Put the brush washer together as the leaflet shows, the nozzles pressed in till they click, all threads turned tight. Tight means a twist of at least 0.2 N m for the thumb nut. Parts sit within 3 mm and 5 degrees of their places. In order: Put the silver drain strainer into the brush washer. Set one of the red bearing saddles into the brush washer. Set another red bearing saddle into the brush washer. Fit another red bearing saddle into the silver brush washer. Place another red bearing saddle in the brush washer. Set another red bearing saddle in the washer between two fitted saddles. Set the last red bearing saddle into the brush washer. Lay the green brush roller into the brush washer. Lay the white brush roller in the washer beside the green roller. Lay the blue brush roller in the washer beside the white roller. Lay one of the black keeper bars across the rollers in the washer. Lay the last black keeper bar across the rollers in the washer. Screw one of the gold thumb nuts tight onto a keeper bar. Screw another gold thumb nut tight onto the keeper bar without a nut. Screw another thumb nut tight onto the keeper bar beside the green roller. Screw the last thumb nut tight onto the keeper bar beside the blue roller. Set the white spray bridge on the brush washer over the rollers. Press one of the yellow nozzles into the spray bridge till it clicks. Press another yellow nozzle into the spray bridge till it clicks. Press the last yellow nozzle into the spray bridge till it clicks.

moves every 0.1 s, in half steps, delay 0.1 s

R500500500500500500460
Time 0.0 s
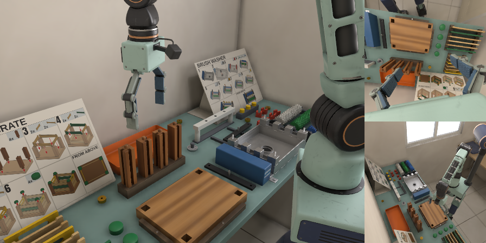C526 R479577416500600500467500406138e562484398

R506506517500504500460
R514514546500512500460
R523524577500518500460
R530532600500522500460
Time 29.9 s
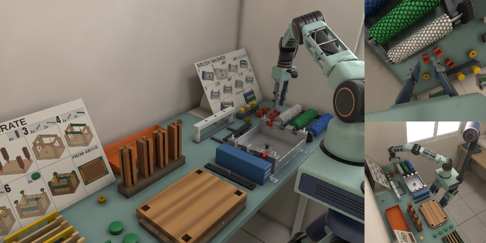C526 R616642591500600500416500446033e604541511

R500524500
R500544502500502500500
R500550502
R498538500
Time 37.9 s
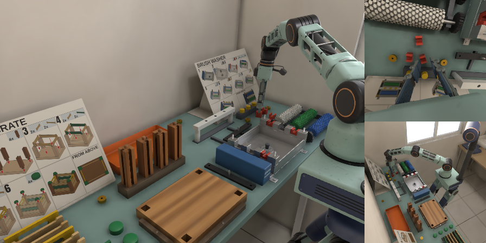C526 R592642588494599492466490406033e599543511

hold
R500502500
hold
hold
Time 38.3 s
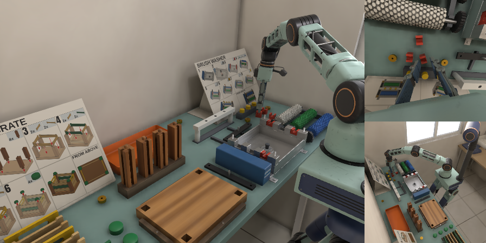C526 R592642588494600493466491406033e600543511

hold
R500518500
R502538500
R502544500500498500500
R500534500
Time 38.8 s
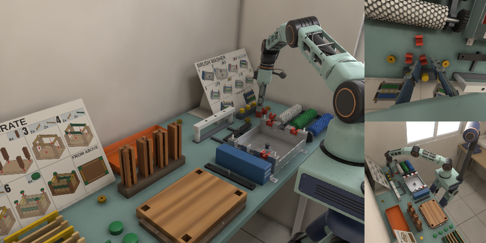C526 R592647588494600493466491406033e600545512

R500518500
hold
hold
R500500500500500500467
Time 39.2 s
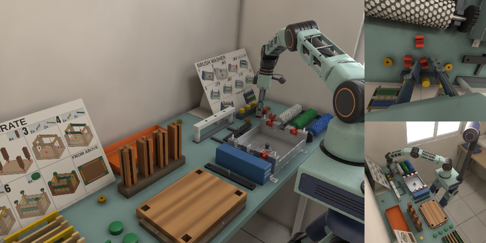C526 R593651588494600493467491406033e600548512

hold
hold
hold
hold
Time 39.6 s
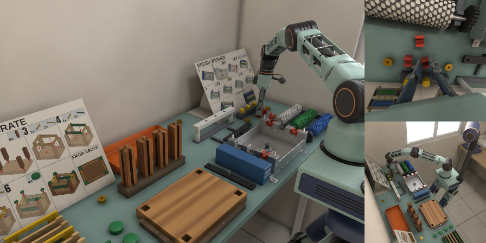C526 R593651588494600493467491406021e600548512

hold
hold
hold
R500488500
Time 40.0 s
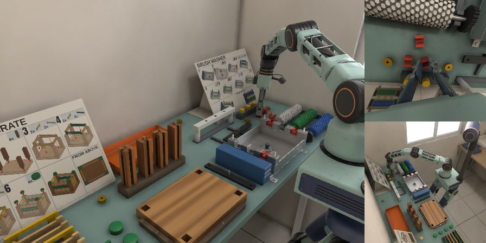C526 R593651588494600493467491406020e600548512

R500472498
R496450493
R492436481500502500500
R478438448500506500500e472408457
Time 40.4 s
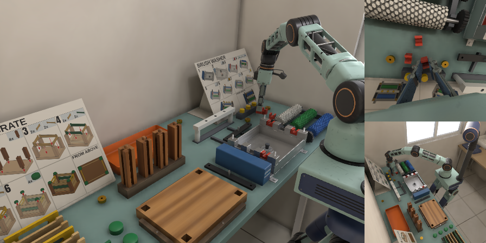C526 R592645588493600493467491406020e600544511

R464452412502512498500e459388437
R454466394502514498500e461390427
R452478386502514498500
R451484384500514498500
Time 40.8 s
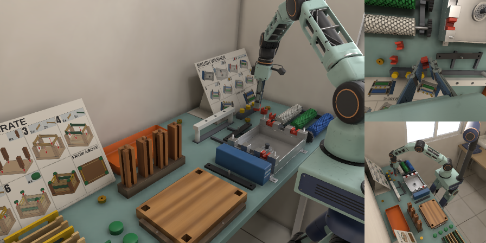C526 R584634568494600496459494409020e592521498

R451484380500516498500
R453482381500516498500
R451482382500514498500
R451482384500514498500
